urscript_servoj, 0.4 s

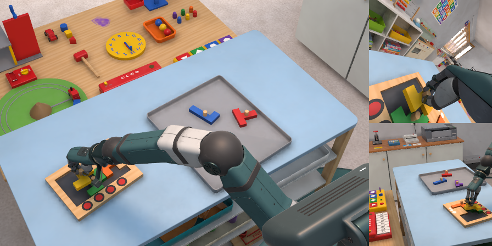R joints -15 34 93 5 -2, 708 215 81, 18 1 -98, 94 29 18, 6, tips 15 34 124, 24 55 125, 7 55 126. Torso joints 490. Base. Camera -84 586 1277, 44 -47 -77, -73 -69 0
servoj([-0.2693, 0.6002, 1.6219, 0.0894, -0.0273])
rq_move(238)
set_thumb([0.015, 0.034, 0.124])
set_index([0.024, 0.055, 0.125])
set_middle([0.007, 0.055, 0.126])
set_torso([0.490])
set_base([0.000, 0.000, 0.0000])

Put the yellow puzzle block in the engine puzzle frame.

servoj([-0.2735, 0.6566, 1.5341, 0.2033, -0.0673])
rq_move(255)
set_thumb([0.015, 0.044, 0.121])
set_index([0.023, 0.049, 0.123])
set_middle([0.006, 0.048, 0.123])
set_base([0.000, 0.000, -0.0001])
